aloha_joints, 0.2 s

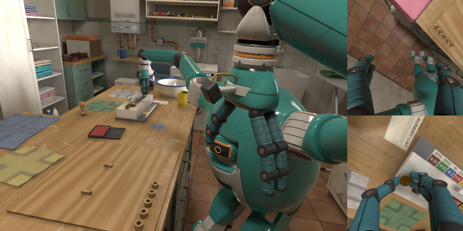R joints 112 133 -109 50 113 -88 -150, 124 -814 82, 0 0 -100, 3 100 0, 19, tips 0 -19 146, 12 17 147, -12 16 147. L joints 147 94 -78 110 -53 115 -34, 369 296 292, 0 0 -100, 0 -100 0, 126, tips 0 75 145, 12 -74 147, -12 -74 147. Torso joints 392. Base. Camera 616 531 485, -44 -82 -36, -89 45 5
[2.564, 1.640, -1.354, 1.912, -0.925, 2.007, -0.595, 1.00, 0.000, 0.075, 0.145, 0.012, -0.074, 0.147, -0.012, -0.074, 0.147, 1.954, 2.322, -1.907, 0.875, 1.964, -1.537, -2.623, 0.15, 0.000, -0.019, 0.146, 0.012, 0.017, 0.147, -0.012, 0.016, 0.147, 0.392, 0.000, 0.000, 0.000]

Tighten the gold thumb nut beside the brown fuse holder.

[2.564, 1.640, -1.354, 1.912, -0.925, 2.007, -0.596, 1.00, 0.000, 0.075, 0.145, 0.012, -0.074, 0.147, -0.012, -0.074, 0.147, 1.929, 2.320, -1.908, 0.876, 1.987, -1.528, -2.324, 0.02, 0.000, -0.009, 0.143, 0.012, 0.013, 0.145, -0.012, 0.013, 0.145, 0.392, 0.000, 0.000, 0.000]
